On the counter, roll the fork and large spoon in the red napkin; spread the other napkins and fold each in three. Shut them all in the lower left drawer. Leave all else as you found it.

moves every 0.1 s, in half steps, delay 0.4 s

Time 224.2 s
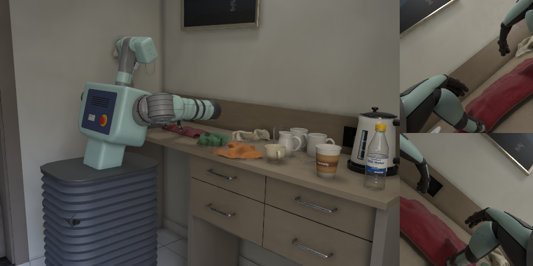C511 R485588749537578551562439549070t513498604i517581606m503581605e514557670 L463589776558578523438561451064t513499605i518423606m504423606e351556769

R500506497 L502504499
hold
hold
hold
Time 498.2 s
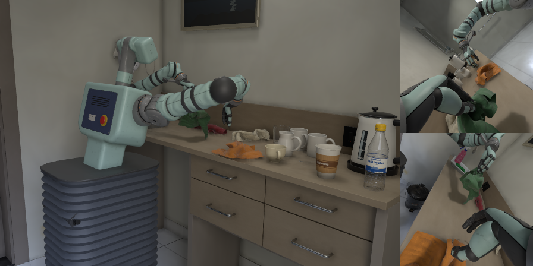C511 R532569663499600503477496597040t513513604i518565605m503566605e519524570 L491550724520597486423525558000t511467605i515456606m503457605e408546771

L469432535487488479500
L472434535487490479500
L478450527490492485500
L485468516494494490500
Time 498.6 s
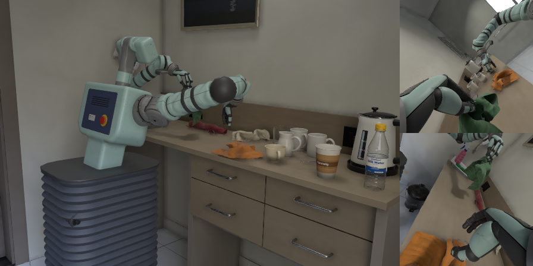C511 R532569664499600503477496597040t513513604i518565605m503566605e519524570 L485533734539590478423544546000t511467605i515456606m503457605e394545775

L492482507
hold
hold
hold
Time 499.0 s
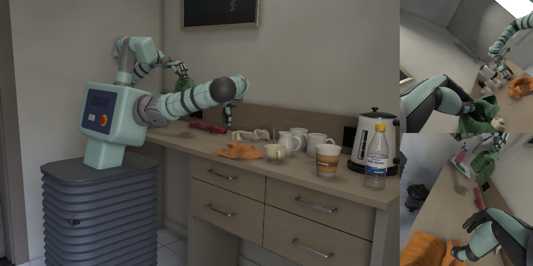C511 R532569664499600503477496597040t513513604i518565605m503566605e519524570 L480522740551582474427557537000t511466605i515456606m503457605e388545775

hold
hold
hold
hold
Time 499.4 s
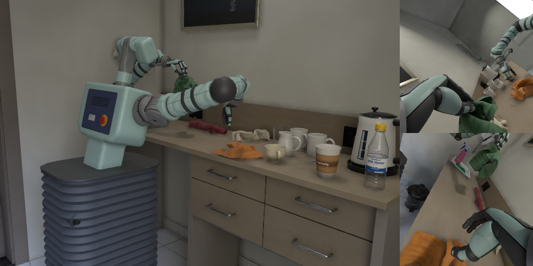C511 R532569664499600503477496597040t513513604i518565605m503566605e519524570 L480521740551582474427557537000t511466605i515456606m503457605e388545775

hold
hold
hold
hold
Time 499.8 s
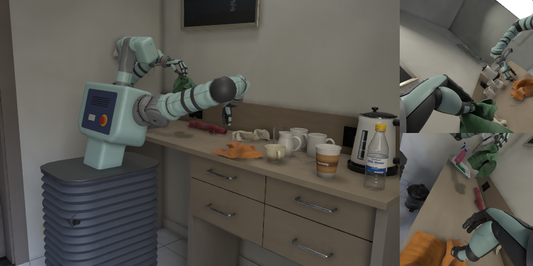C511 R532569664499600503477497597040t513513604i518565605m503566605e519524570 L480521740551582474427557537000t511466605i515456606m503457605e388545775

hold
hold
hold
hold
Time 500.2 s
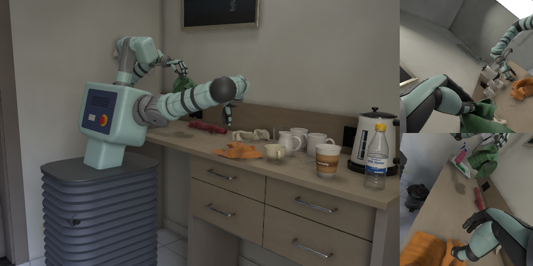C511 R532569664499600503477497597040t513513604i518565605m503566605e519524570 L480521740551582474427557537000t511466605i515456606m503457605e388545775

hold
hold
hold
hold
